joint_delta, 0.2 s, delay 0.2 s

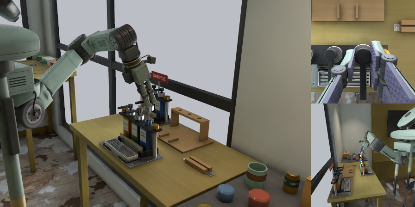R joints -13 118 63 115 77 101 -92, 527 -322 213, 39 -10 -91, -26 -96 0, 20. Torso joints 561. Camera -271 -987 545, 75 59 -32, 62 -78 2

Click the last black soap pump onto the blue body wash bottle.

R495475541549532464471491
